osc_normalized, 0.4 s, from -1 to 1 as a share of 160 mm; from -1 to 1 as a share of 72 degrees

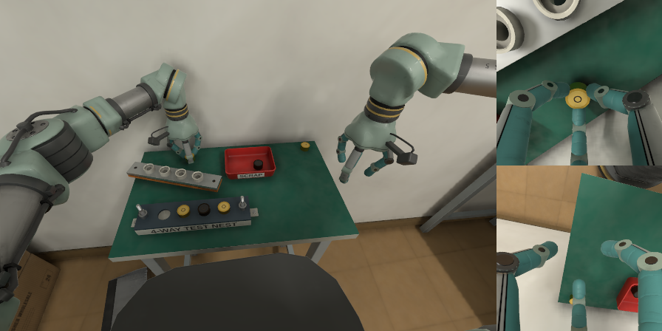R 419 -306 126, 0 0 -100, 35 94 0, 59, tips 0 -37 147, 33 19 147, -32 18 146. L 631 107 26, 0 1 -100, 28 96 1, 24, tips 0 18 146, 18 -11 146, -18 -10 146. Base. Camera 106 -13 503, 68 -10 -72, -14 -99 0

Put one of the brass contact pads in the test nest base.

[0.000, 0.000, 0.000, 0.000, 0.000, 0.000, 0.17, 0.000, 0.000, 0.000, 0.000, 0.000, 0.000, 0.000, 0.000, 0.000, -0.294, 0.063, 0.278, -0.006, 0.001, -0.029, 0.87, 0.000, -0.008, -0.004, -0.004, 0.008, -0.004, 0.007, 0.003, -0.004, 0.000, 0.000, 0.000]
